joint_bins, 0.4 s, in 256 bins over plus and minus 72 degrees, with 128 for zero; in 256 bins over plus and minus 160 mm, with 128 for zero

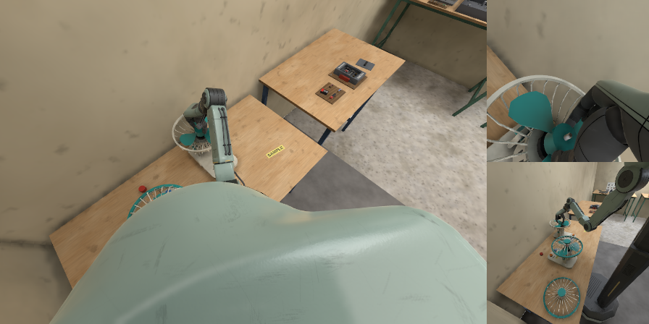R joints 15 25 93 26 -92 -43, 677 -53 208, 0 -3 -100, 82 57 -2, 25, tips 20 26 148, 20 85 150, 8 54 76, -13 51 67. Torso joints 694. Base. Camera 88 -26 915, 42 -19 -89, -40 -92 0

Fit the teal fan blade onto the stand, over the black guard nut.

128 128 128 128 128 128 70 126 106 132 125 149 132 128 128 129 128 128 129 128 128 128 128
